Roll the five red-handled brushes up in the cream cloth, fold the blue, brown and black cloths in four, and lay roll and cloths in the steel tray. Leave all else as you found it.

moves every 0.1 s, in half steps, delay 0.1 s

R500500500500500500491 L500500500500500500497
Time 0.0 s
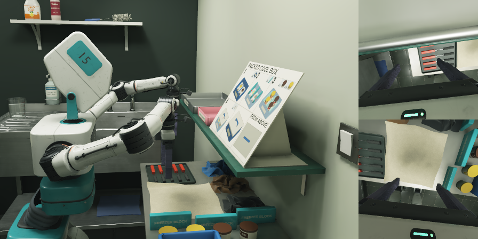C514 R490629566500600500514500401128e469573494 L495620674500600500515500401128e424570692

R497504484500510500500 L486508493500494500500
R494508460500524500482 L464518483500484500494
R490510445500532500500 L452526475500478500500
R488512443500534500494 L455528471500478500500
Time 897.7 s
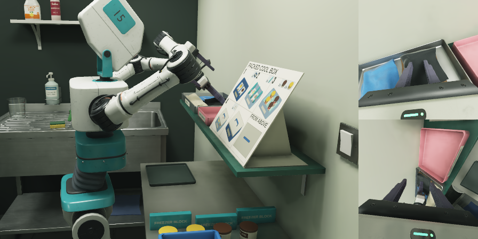C514 R531542618567556548436577500081e504522515 L560579672572569508502509400039e446536704

L500500510
L500500510500500500507
L500498508
L500498508500500500508
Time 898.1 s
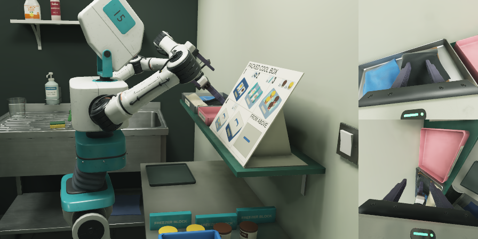C514 R531542618567556548436577500081e504522515 L560579674572569508502509400053e445537705

L500498508
L500500508
hold
hold
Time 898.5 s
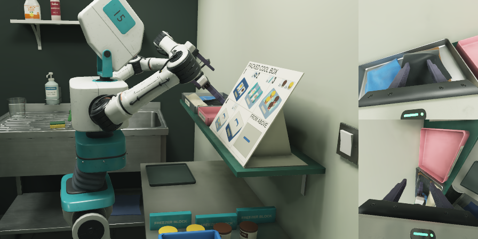C514 R531542618567556548436577500081e504522515 L559578676572569508502509400060e444537705

hold
hold
hold
L500500498
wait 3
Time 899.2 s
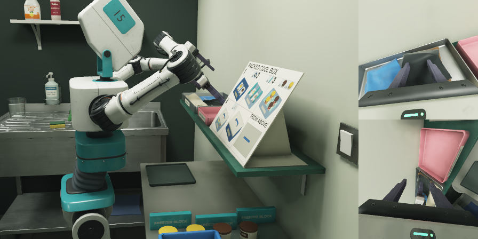C514 R531542618567556548436577500081e504522515 L559578676572569508502509400061e444537705

L498496500
L498490500
L496484499
L496484499
L494482499
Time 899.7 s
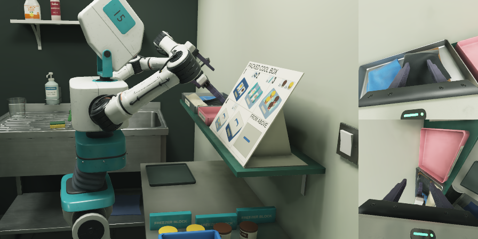C514 R531542618567556548436577499081e504522515 L559576676572569508502509400061e444537705

L494478501500500500506
L488472502498498500500
L482468504494496501512
L475462505494496501500
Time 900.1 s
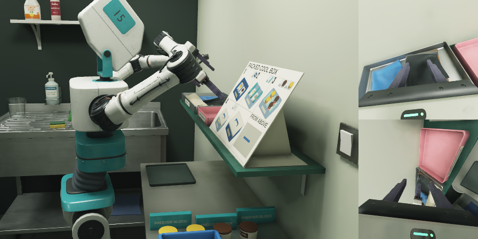C514 R531542618567557548436577499081e504522515 L557571676572569508503508400061e442534706

L467456509495496503518
L465454509495494503500
L466458511495494503506
L471466510493496504500
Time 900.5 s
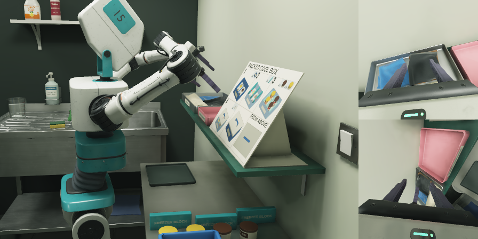C514 R531542618567556548436577499081e504522515 L551562677571570507506504400079e438532707

L479474506495496503500
L489486504
hold
L500500500
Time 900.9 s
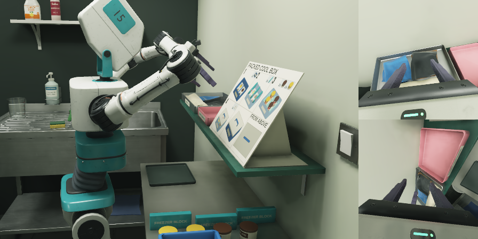C514 R531542618567556548436577500081e504522515 L546557679569572507509500400085e435531707

hold
R500500502500500500495 L500500500498498500495
R503502505500500502500 L502500502488490502500e499492496
R507504513501500504491 L503500504480482502490
R512504516 L505500505476478503500
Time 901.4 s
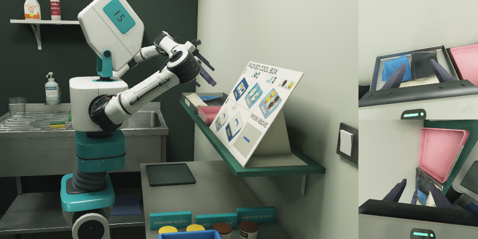C514 R531542619567557548435576500081e504522515 L546557679568573506512497401085e435530707

R512504518498498502495 L505502505475476505489
R514504519499498504500 L505502505477476505500
R515506521501498504496 L503500505476478503495
R515506523 L504498507476478503500
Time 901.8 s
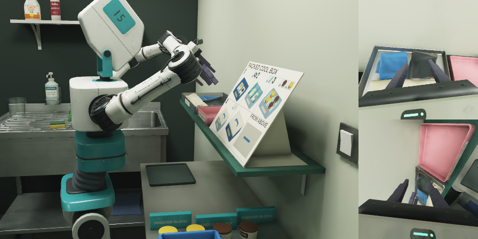C514 R534543623565559549433574499067e505522519 L547557680565576504529480407070e437529706

R516504525500500502496 L506500509477478505495
R516504525499500504500 L508500507477478505500
R518506527501498504495 L506500507476476503495
R518508529501498504500 L506500507476476503500
